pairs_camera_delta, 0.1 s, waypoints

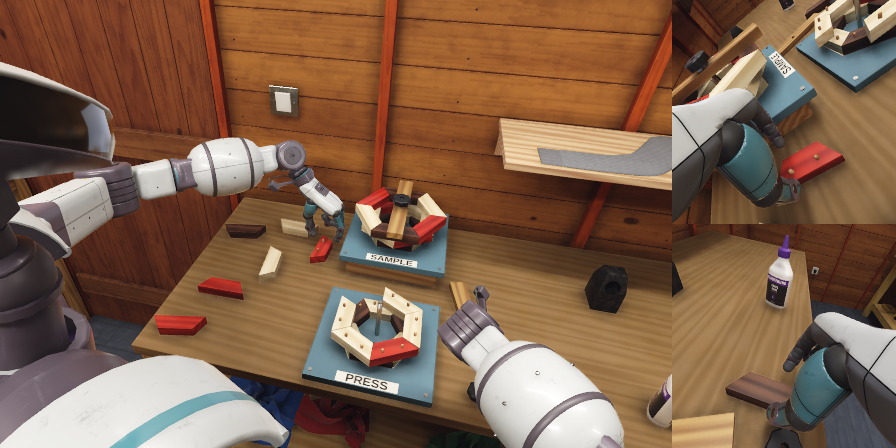R 368 323 885, 13 58 81, 91 26 -33, 32, tips 22 22 153, 22 94 155, 9 54 92. L -32 29 1270, -2 80 60, -95 -20 24, 32, tips 21 -22 153, 21 -94 155, 9 -54 93. Base. Camera 839, 1 -80 -60

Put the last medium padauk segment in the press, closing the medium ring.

R: position x=+0 y=-1 z=+0 rotation rx=+0.3 ry=-0.5 rz=-0.4 grip=+1 thumb thumb_x=+0 thumb_y=-1 thumb_z=+0 index index_x=+0 index_y=+0 index_z=+0 middle middle_x=+0 middle_y=+0 middle_z=+0 | L: position x=-2 y=+16 z=+4 grip=-4 thumb thumb_x=+0 thumb_y=-1 thumb_z=+0 index index_x=+0 index_y=+1 index_z=+0 middle middle_x=-1 middle_y=+0 middle_z=+0 | base forward=+0 left=+0 turn_left=+0.0
